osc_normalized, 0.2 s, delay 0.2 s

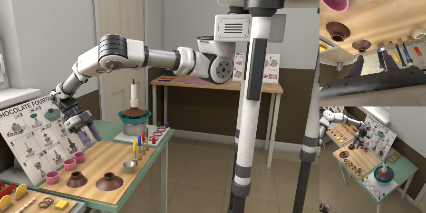R 681 108 131, -62 8 -78, -13 -99 0, 54. Base. Camera 176 947 562, 26 -92 -29, -96 -27 0

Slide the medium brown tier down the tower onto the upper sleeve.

[-0.150, 0.156, -0.113, -0.001, -0.001, 0.039, 0.02, 0.000, 0.000, 0.000]
